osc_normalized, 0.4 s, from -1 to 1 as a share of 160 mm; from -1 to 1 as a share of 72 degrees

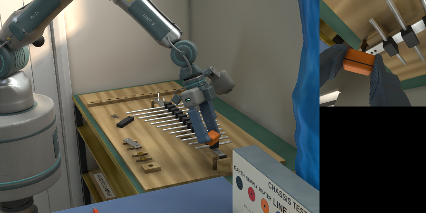R 612 -389 115, 24 -29 -93, 74 68 -2, 42. Base. Camera 177 -1748 707, 19 92 -33, 97 -22 -5

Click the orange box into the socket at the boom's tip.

[0.132, -0.009, 0.030, -0.127, -0.073, -0.295, 0.34, 0.000, 0.000, 0.000]
